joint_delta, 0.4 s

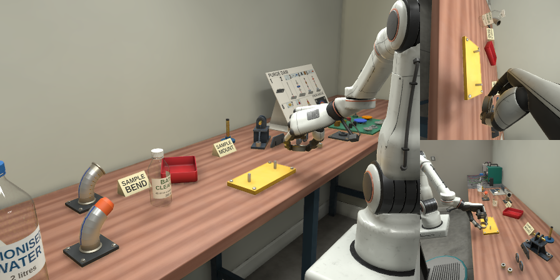R joints 53 -10 137 -91 -51 35, 465 -284 96, 44 -45 -77, 78 62 9, 24, tips 21 35 176, 22 97 178, 9 63 90, -14 60 80, -31 59 73. Torso joints 506. Base. Camera -172 864 525, 65 -70 -29, -74 -67 -4

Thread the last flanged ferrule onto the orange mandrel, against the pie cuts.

R385446500456479733485t501512498i501488498m500501499r500502499l501500500 B500500500
